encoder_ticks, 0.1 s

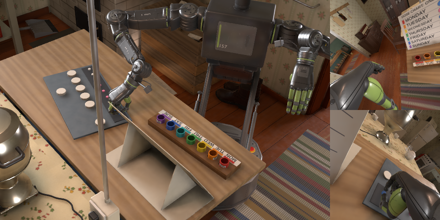R joints 69 76 -86 119 38 -82 97, 432 -419 30, 2 -4 -100, 68 -73 4, 1, tips 18 34 106, 18 57 108, 6 44 69, -9 41 61, -22 40 55. L joints 92 61 -59 120 77 -98 53, 437 246 285, 0 0 -100, -100 0 0, 96, tips 15 12 123, 21 -106 124, 4 -106 125, -13 -107 122, -28 -104 102. Torso joints 338. Base. Camera 1689 77 1262, -72 -17 -67, -26 96 4
2834,2914,1075,3399,2480,1110,3157,1,18,34,106,18,57,108,6,44,69,-9,41,61,-22,40,55,3100,2742,1381,3409,2919,931,2655,96,15,12,123,21,-106,124,4,-106,125,-13,-107,122,-28,-104,102,338,0,0,2048

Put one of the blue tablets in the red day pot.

2860,2911,1101,3435,2511,1064,3136,0,18,36,105,19,55,107,6,44,69,-10,40,61,-21,40,55,3100,2743,1382,3409,2919,931,2655,96,15,12,123,21,-106,124,4,-106,125,-13,-107,122,-28,-104,102,338,0,0,2048
